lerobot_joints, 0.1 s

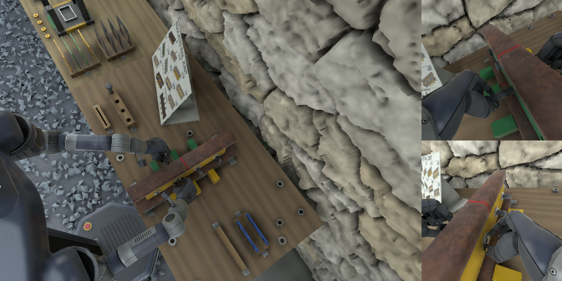R joints 53 -5 -52 96 41 -56 1, 457 -38 88, 0 71 -71, 100 1 0, 10, tips 15 29 124, 15 65 126, 6 43 74, -10 40 66, -21 39 60. L joints 74 24 -106 107 7 -59 47, 453 86 92, 6 -27 -96, -100 -2 -6, 1, tips 16 -36 124, 15 -61 125, 7 -45 63, -10 -43 56, -22 -42 51. Torso joints 668. Base. Camera 321 -341 1286, 27 30 -91, 83 -55 7
{"right_j1.pos": 52.5, "right_j2.pos": -5.2, "right_j3.pos": -51.7, "right_j4.pos": 95.9, "right_j5.pos": 40.6, "right_j6.pos": -55.9, "right_j7.pos": 0.9, "right_grip.pos": 11, "right_thumb_x.pos": 14.8, "right_thumb_y.pos": 28.6, "right_thumb_z.pos": 123.8, "right_index_x.pos": 14.9, "right_index_y.pos": 64.6, "right_index_z.pos": 125.6, "right_middle_x.pos": 6.4, "right_middle_y.pos": 43.0, "right_middle_z.pos": 74.0, "right_ring_x.pos": -10.0, "right_ring_y.pos": 39.9, "right_ring_z.pos": 66.1, "right_little_x.pos": -21.1, "right_little_y.pos": 38.7, "right_little_z.pos": 59.8, "left_j1.pos": 74.1, "left_j2.pos": 24.1, "left_j3.pos": -106.3, "left_j4.pos": 106.8, "left_j5.pos": 7.4, "left_j6.pos": -58.8, "left_j7.pos": 46.6, "left_grip.pos": 2, "left_thumb_x.pos": 15.9, "left_thumb_y.pos": -36.4, "left_thumb_z.pos": 123.6, "left_index_x.pos": 15.5, "left_index_y.pos": -61.0, "left_index_z.pos": 124.8, "left_middle_x.pos": 6.8, "left_middle_y.pos": -44.8, "left_middle_z.pos": 62.9, "left_ring_x.pos": -10.0, "left_ring_y.pos": -43.0, "left_ring_z.pos": 55.7, "left_little_x.pos": -22.0, "left_little_y.pos": -41.8, "left_little_z.pos": 51.0, "t1.pos": 668.2, "forward.pos": 0.0, "left.pos": 0.0, "turn_left.pos": 0.0}

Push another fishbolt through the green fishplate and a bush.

{"right_j1.pos": 52.5, "right_j2.pos": -5.2, "right_j3.pos": -51.7, "right_j4.pos": 95.9, "right_j5.pos": 40.5, "right_j6.pos": -55.8, "right_j7.pos": 0.9, "right_grip.pos": 11, "right_thumb_x.pos": 15.7, "right_thumb_y.pos": 28.9, "right_thumb_z.pos": 123.8, "right_index_x.pos": 14.3, "right_index_y.pos": 64.2, "right_index_z.pos": 125.3, "right_middle_x.pos": 6.4, "right_middle_y.pos": 43.1, "right_middle_z.pos": 74.2, "right_ring_x.pos": -10.1, "right_ring_y.pos": 40.0, "right_ring_z.pos": 66.3, "right_little_x.pos": -20.7, "right_little_y.pos": 38.6, "right_little_z.pos": 59.7, "left_j1.pos": 75.4, "left_j2.pos": 24.3, "left_j3.pos": -107.3, "left_j4.pos": 106.5, "left_j5.pos": 8.4, "left_j6.pos": -57.1, "left_j7.pos": 46.8, "left_grip.pos": 0, "left_thumb_x.pos": 22.2, "left_thumb_y.pos": -73.7, "left_thumb_z.pos": 102.5, "left_index_x.pos": 24.9, "left_index_y.pos": -21.3, "left_index_z.pos": 100.0, "left_middle_x.pos": 6.7, "left_middle_y.pos": -44.9, "left_middle_z.pos": 62.9, "left_ring_x.pos": -10.1, "left_ring_y.pos": -43.3, "left_ring_z.pos": 55.4, "left_little_x.pos": -21.4, "left_little_y.pos": -41.4, "left_little_z.pos": 51.0, "t1.pos": 668.2, "forward.pos": 0.1, "left.pos": 0.1, "turn_left.pos": 0.0}
